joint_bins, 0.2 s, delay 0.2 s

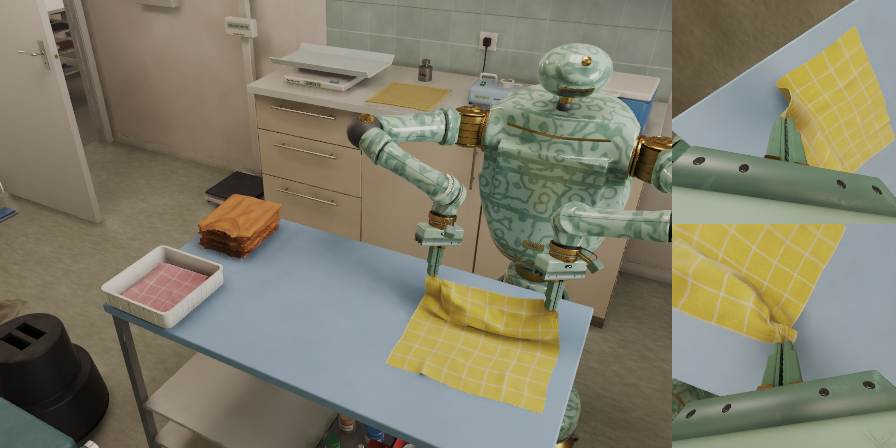R joints 108 50 -113 131 -137 86 15, 427 -195 105, 27 0 -96, 68 -71 20, 2. L joints 102 32 -105 124 -138 94 112, 428 101 106, 26 0 -97, 69 -70 19, 2. Torso joints 301. Base. Camera 1611 196 1001, -74 -42 -52, -49 87 -2

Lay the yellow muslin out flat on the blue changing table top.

121 128 125 131 127 127 132 2 124 127 123 131 129 124 135 3 128 128 128 128
